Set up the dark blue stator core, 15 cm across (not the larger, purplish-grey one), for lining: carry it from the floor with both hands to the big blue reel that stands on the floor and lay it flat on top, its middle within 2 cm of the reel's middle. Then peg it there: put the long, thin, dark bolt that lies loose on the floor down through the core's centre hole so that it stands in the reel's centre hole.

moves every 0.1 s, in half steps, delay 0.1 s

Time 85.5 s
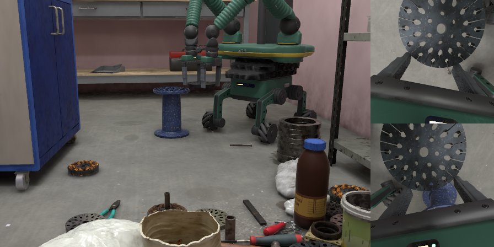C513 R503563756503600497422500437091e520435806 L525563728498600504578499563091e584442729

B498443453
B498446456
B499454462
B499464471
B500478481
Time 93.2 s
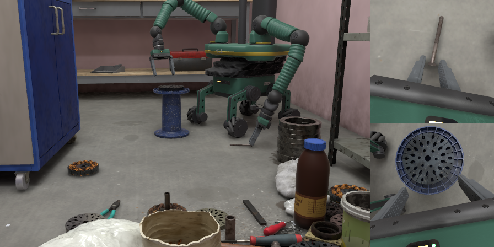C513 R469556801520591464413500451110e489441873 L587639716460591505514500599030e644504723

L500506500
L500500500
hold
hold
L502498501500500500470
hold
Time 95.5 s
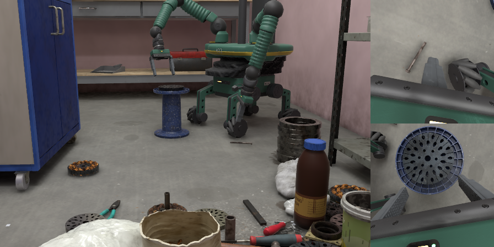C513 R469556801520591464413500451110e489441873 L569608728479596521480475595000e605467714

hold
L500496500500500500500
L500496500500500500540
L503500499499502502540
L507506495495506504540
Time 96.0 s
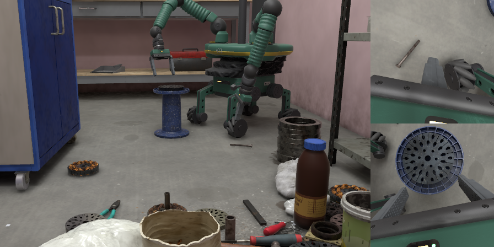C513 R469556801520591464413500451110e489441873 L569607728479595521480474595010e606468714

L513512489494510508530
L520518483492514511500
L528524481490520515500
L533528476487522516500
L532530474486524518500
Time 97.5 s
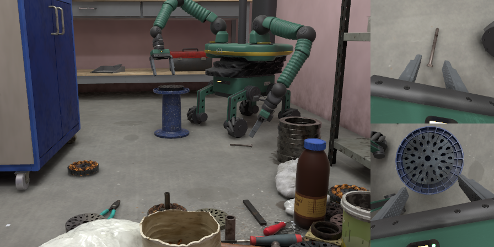C513 R469556801520591464413500451110e489441873 L586625715455588513528500596048e653499727

hold
L500504500500500500488
L500514500
L499528502
L497540501
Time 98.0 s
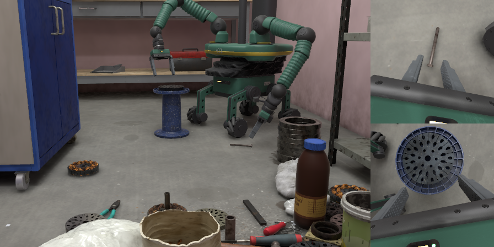C513 R469556801520591464413500451110e489441873 L586628715455588513528500596036e652503727

L498544499
L500540500498502499494
L500528500
L500518500
L501510498
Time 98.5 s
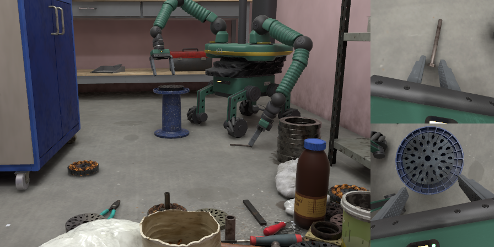C513 R469556801520591465413500451110e489441873 L586639715455588514529500596030e650512729

L500506500
hold
hold
L500496500500500500470
hold
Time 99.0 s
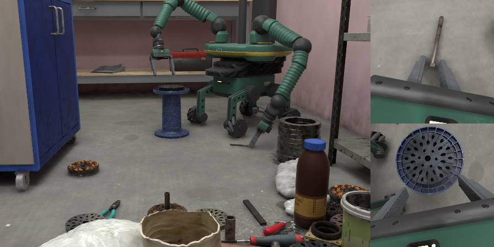C513 R469556801520591464413500451110e489441873 L586640715455588513529500596029e649513730

hold
hold
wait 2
L500490500
L500482500500498500500
L495468504502496496500
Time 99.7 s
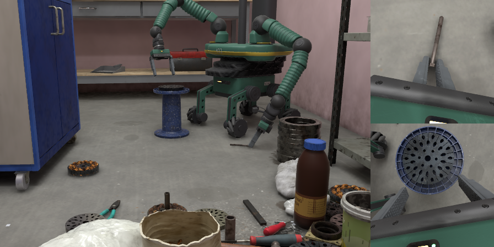C513 R469556801520591465413500451110e489441873 L586639715455588513529500596017e650511729

L488454510505494496500
L477442513509490491500
L469434520514484487500
L458428528518478482500
L454426532519476481500
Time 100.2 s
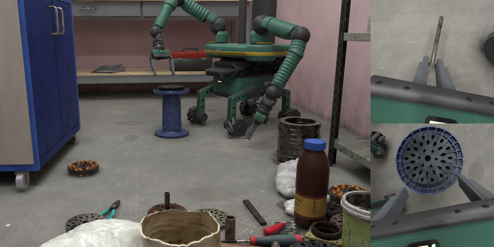C513 R469556801520591465413500451110e489441873 L580626718461591515518491598017e637491717

L451428533519476481500
L451428533521476482500
L451426533522474480500
L450426535522474480500
L450426535521476482500
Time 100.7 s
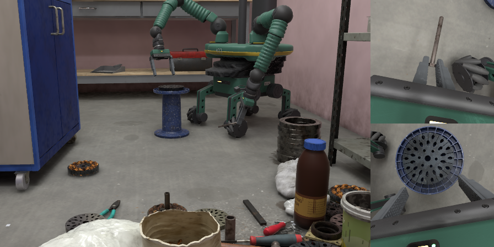C513 R469556801520591465413500451110e489441873 L568607727474594524491473596017e612469713

L452426536521476482500
L453426534520476479500
L451426533520474479500
L448426534521474482500
L450426535521474482500
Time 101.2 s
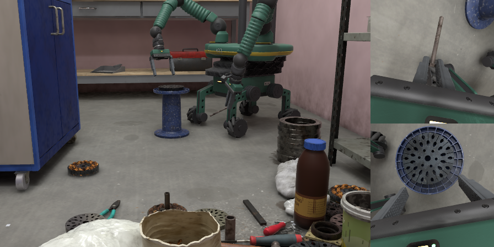C513 R469556801520591464413500451110e489441873 L555588736485592536463461584017e597453719

L451426533521476482500
L451424533519476481500
L450424535519474481500
L450426535521474482500
L450426535522474480500
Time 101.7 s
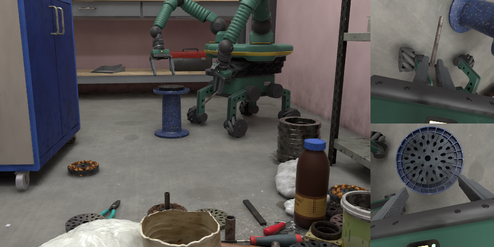C513 R469556801520591464413500451110e489441873 L540567746492586551435457562017e588444727

L448426534522476480500e478486516
L448424534519476481500
L448426534521474482500
L447430536521474482500
L445436537521474482500
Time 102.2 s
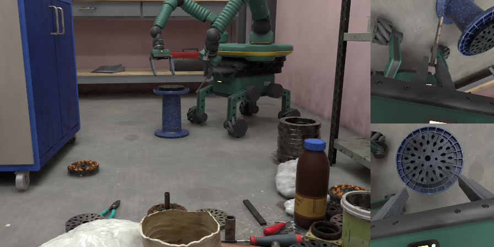C513 R469556801520591464413500451110e489441873 L528550754494577563417461539017e582440732

L438450540519474481500
L432466543519474481500
L426482547521474482500
L421492547521474482500
L419496548519474481500
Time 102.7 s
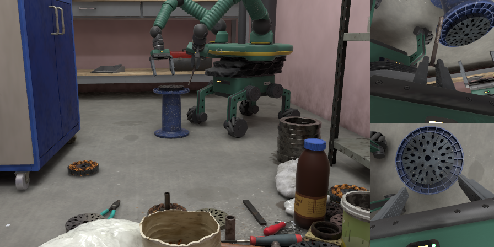C513 R469556801520591464413500451110e489441873 L510540766491566574404474512017e571445734

L419498548519474481500
L419498548519472481500
L421498547519472481500
L428498543517476484500
L438498536514480487500
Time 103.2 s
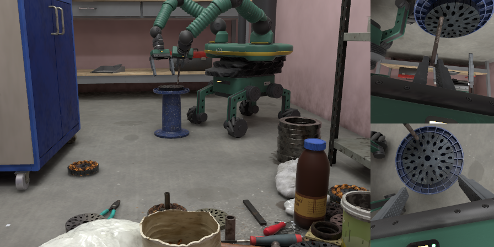C513 R469556801520591464413500451110e489441873 L487540780484553583401495485017e559456737

L456498524509484491500
L472498515505490494500
L487496507504494497500
hold
hold
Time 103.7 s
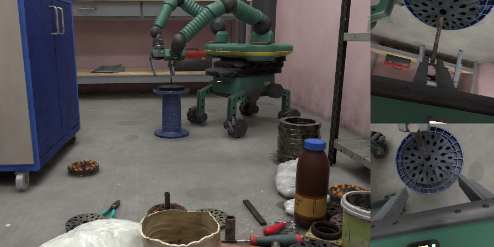C513 R469556801520591464413500451110e489441873 L480540784480550584403501476017e556459739

hold
L500498500
L500500500
L500502500
L500506500
L500510500497500501500
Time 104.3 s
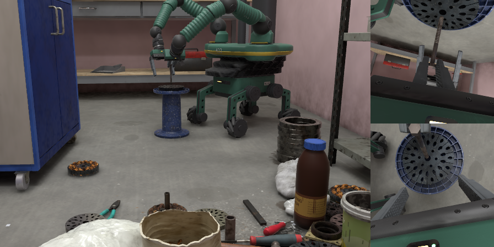C513 R469556801520591464413500451110e489441873 L479541784480550584403501476017e555460739

L500514500
L502516501
L503524499
L503532499
L502542501499500502500
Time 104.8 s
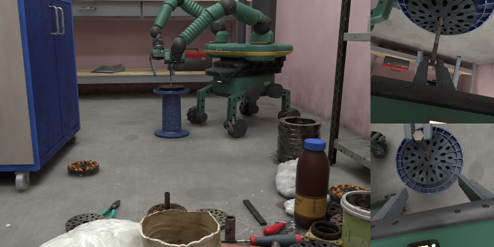C513 R469556801520591464413500451110e489441873 L479548784480551584403501476017e554464738

L502550501
L500556500
L500558500
L500552500
L500540500
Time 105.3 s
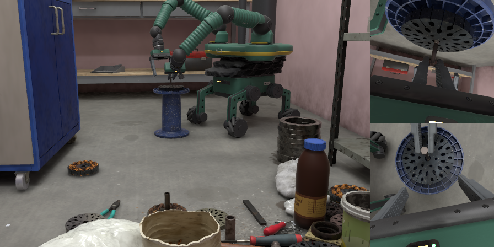C513 R469556801520591464413500451110e489441873 L479563784480551584403500477017e551476738

L500526500
L503514499
L503506499
hold
hold
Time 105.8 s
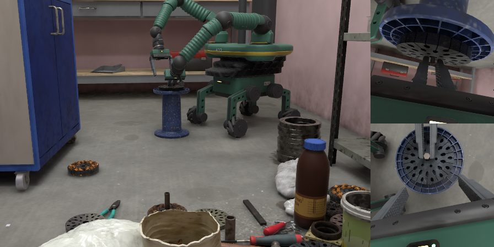C513 R469556801520591464413500451110e489441873 L480567784480551583403500476017e550480738

hold
L500496500500500500511
hold
hold
hold
L502494496500500500540
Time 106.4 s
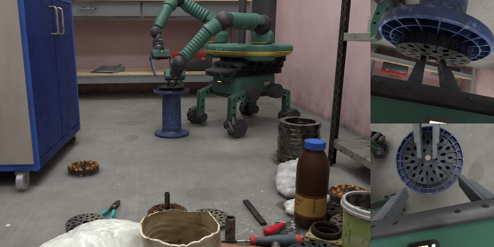C513 R469556801520591464413500451110e489441873 L479567784480551583403500476028e550480739

L504486493500500500540
L505474482500500500538
L509462471
L511450461
L513440453
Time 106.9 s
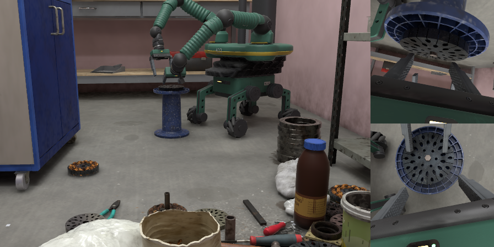C513 R469556801520591464413500451110e489441873 L481562779480551583403500476080e553474736

L513438453
L512444456
L510456467
L507470479
L504482488
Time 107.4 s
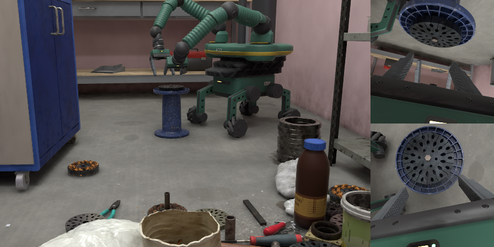C513 R469556801520591464413500451110e489441873 L483548768480551583403500476080e557467734

hold
L501496498
hold
hold
hold
